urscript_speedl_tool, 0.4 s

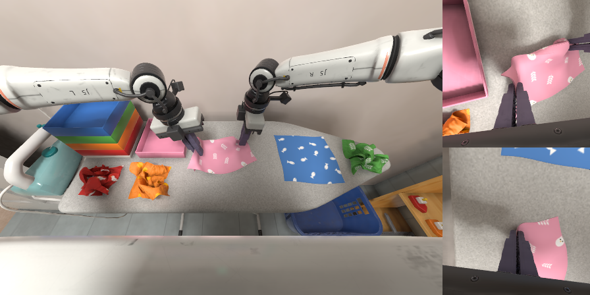R 81 448 343, -9 100 0, 0 0 -100, 2. L -78 419 277, 26 97 0, 97 -26 0, 3. Base. Head 0 55. Camera 1346, 0 82 57, 100 0 0

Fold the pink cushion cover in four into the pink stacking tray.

speedl(in_tool([0.026, -0.005, -0.028, 0.00, 0.00, 0.00]), a=5) # right
rq_move(255) # right
speedl(in_tool([0.000, 0.000, 0.000, 0.00, 0.00, 0.00]), a=5) # left
rq_move(251) # left
set_base([0.000, 0.000, 0.000])
set_head([0.00, 0.00])
